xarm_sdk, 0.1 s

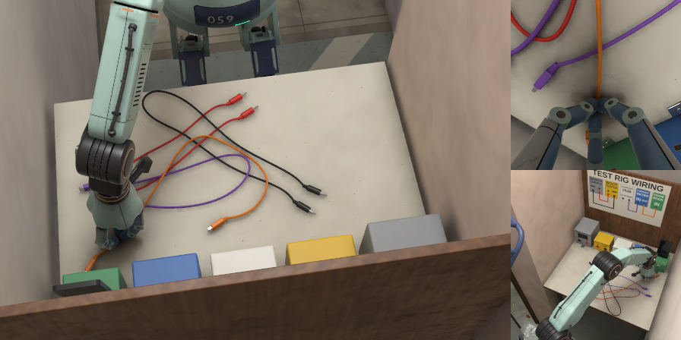R 565 -268 17, 9 -8 -99, 94 34 6, 4, tips 0 -5 148, 5 5 148, -16 8 148. Base. Camera 1126 -98 1328, -44 6 -90, 16 99 -1
arm.set_servo_cartesian([565.2, -268.1, 16.7, 176.8, 6.1, 109.4])
arm.set_gripper_position(22)
arm.move_thumb(0.0, -4.6, 147.8)
arm.move_index(5.0, 5.0, 147.9)
arm.move_middle(-15.9, 7.9, 147.7)
base.move(0.0, 0.0, 0.0)

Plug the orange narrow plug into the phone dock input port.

arm.set_servo_cartesian([559.6, -253.5, 14.7, 177.0, 5.7, 109.3])
arm.set_gripper_position(0)
arm.move_thumb(0.0, 2.4, 143.8)
arm.move_index(-2.0, -1.0, 142.9)
arm.move_middle(-6.9, 3.9, 143.7)
base.move(0.1, 0.0, 0.0)
